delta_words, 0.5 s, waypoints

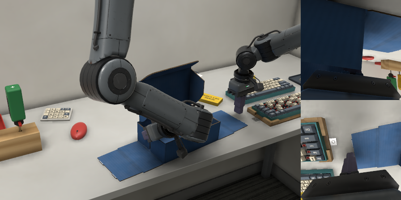R 340 682 1223, 0 100 0, -81 0 -59, 0. L -1 661 1012, -45 62 64, -82 0 -58, 2. Base. Camera 1518, 1 47 88, 100 -1 0

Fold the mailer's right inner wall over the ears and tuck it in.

R left 3 down 24 near 3 tipaway 0 L right 3 down 6 near 1 tipnear 1 tipright 1 close 1 B500500500
